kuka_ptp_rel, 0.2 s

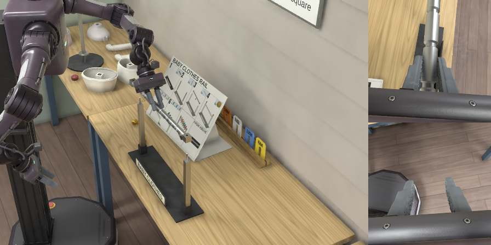R joints -4 86 -123 112 74 1 -126, 70 -374 175, 62 17 -77, 26 -97 0, 44. L joints 68 11 -79 93 -53 -26 -92, 470 -192 350, 27 -60 -76, -91 -42 1, 20. Torso joints 860. Base. Camera 382 -1884 1430, 9 82 -56, 99 -11 0

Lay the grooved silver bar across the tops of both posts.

R: PTP_REL {A1 -0.07, A2 -0.08, A3 -0.05, A4 0.04, A5 0.15, A6 -0.04, A7 -0.13}
L: PTP_REL {A1 -1.37, A2 -2.25, A3 -2.48, A4 -5.28, A5 5.63, A6 2.61, A7 -6.88}
L: GRIP(0.0)
